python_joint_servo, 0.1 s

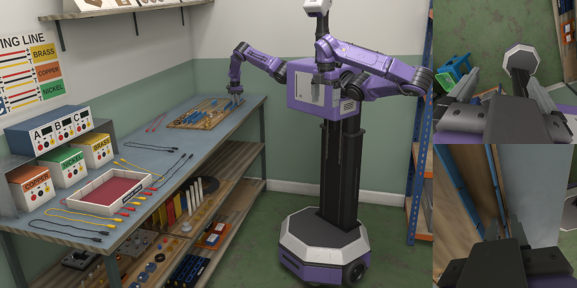R joints 142 56 -86 76 61 -65 46, 50 -771 32, 0 0 -100, -59 81 0, 24. L joints 152 77 66 130 0 -142 111, 317 281 302, 0 0 -100, 0 -100 0, 94. Torso joints 712. Base. Camera 1372 1270 714, -45 -81 -37, -85 51 -8
right.servo_j([2.471, 0.979, -1.495, 1.328, 1.070, -1.127, 0.795])
right.gripper.move(0.024)
left.servo_j([2.650, 1.348, 1.160, 2.263, -0.007, -2.471, 1.937])
left.gripper.move(0.094)
torso.move(0.712)
base.move(0.000, 0.000, 0.000)

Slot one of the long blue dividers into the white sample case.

right.servo_j([2.470, 0.979, -1.495, 1.326, 1.070, -1.128, 0.796])
right.gripper.move(0.000)
